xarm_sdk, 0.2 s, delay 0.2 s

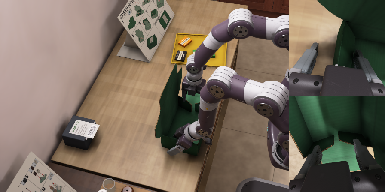R 483 -113 87, 0 0 -100, 100 -1 0, 73. L 506 116 42, 58 -1 -82, 0 -100 0, 80. Base. Camera 189 1063 1489, 27 -61 -75, -94 -33 -7
right.set_servo_cartesian([482.9, -113.0, 86.7, 179.9, 0.0, 89.6])
right.set_gripper_position(658)
left.set_servo_cartesian([506.3, 116.5, 42.3, 179.7, -35.2, 0.0])
left.set_gripper_position(723)
base.move(0.0, 0.0, 0.0)

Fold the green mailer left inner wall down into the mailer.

right.set_servo_cartesian([481.2, -114.2, 77.5, 180.4, 0.0, 89.5])
right.set_gripper_position(666)
left.set_servo_cartesian([507.5, 118.4, 39.7, 179.8, -35.2, -0.1])
left.set_gripper_position(726)
